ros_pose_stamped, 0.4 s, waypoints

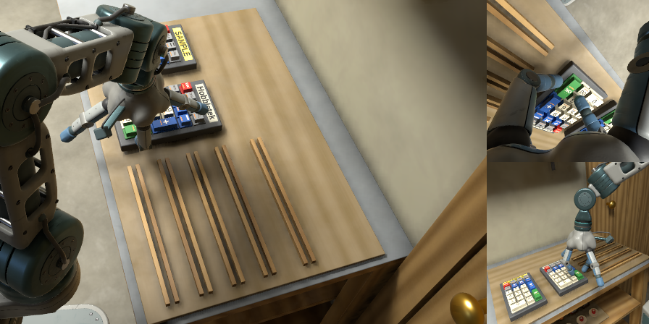R 359 304 61, -5 20 -98, -23 95 20, 34, tips 0 -25 158, 122 0 139, 0 29 158, -122 0 140. Camera 406 -336 865, 14 56 -82, 99 -10 10
pose: {position: {x: 0.3587, y: 0.3041, z: 0.0608}, orientation: {x: 0.116, y: -0.988, z: -0.102, w: 0.012}}
gripper: {position: 0.0344}
thumb: {thumb_x: 0.0000, thumb_y: -0.0248, thumb_z: 0.1576}
index: {index_x: 0.1223, index_y: 0.0000, index_z: 0.1394}
middle: {middle_x: 0.0000, middle_y: 0.0287, middle_z: 0.1575}
ring: {ring_x: -0.1223, ring_y: 0.0000, ring_z: 0.1398}

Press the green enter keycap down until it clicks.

pose: {position: {x: 0.3633, y: 0.2855, z: 0.0567}, orientation: {x: 0.116, y: -0.990, z: -0.076, w: 0.007}}
gripper: {position: 0.0309}
thumb: {thumb_x: 0.0000, thumb_y: -0.0249, thumb_z: 0.1579}
index: {index_x: 0.1241, index_y: 0.0000, index_z: 0.1384}
middle: {middle_x: 0.0000, middle_y: 0.0247, middle_z: 0.1575}
ring: {ring_x: -0.1243, ring_y: 0.0000, ring_z: 0.1377}
